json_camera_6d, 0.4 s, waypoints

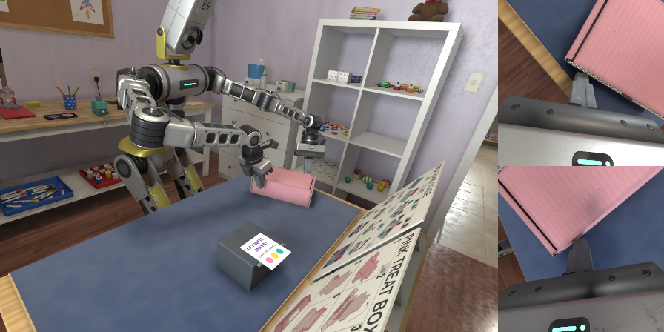R 40 65 930, 20 74 64, 69 36 -63, 0. L 230 35 1039, -10 99 0, -99 -10 -4, 0. Base. Camera 494, 11 -91 -41
{"right": {"position": [0.040, 0.065, 0.930], "rotation": [0.698, -0.565, 0.440, 0.689, 0.361, -0.629], "gripper": 0.000}, "left": {"position": [0.230, 0.035, 1.039], "rotation": [0.041, 0.007, -0.999, -0.994, -0.101, -0.042], "gripper": 0.000}, "base": [0.000, 0.000, 0.000]}

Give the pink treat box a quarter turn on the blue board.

{"right": {"position": [0.036, 0.060, 0.939], "rotation": [0.697, -0.566, 0.440, 0.691, 0.363, -0.626], "gripper": 0.000}, "left": {"position": [0.234, 0.041, 1.031], "rotation": [0.041, 0.004, -0.999, -0.994, -0.098, -0.042], "gripper": 0.000}, "base": [0.000, 0.000, 0.000]}
